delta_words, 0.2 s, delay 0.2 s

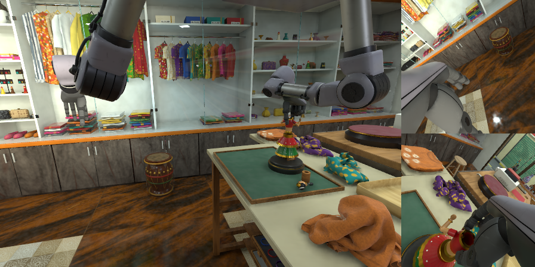R 407 201 933, 1 100 -1, 82 0 57, 18, tips 15 21 124, 22 63 126, 5 46 62, -12 43 56, -28 41 51. L -470 150 808, 0 100 0, 45 0 -90, 96, tips 15 12 123, 26 -105 124, 5 -106 125, -16 -106 122, -40 -102 103. Base. Camera 440, -1 26 97, 100 3 0

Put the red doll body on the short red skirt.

R down 2 cw 1 close 1t500499500i500501500m500500500r500500500l500500500 B500500500
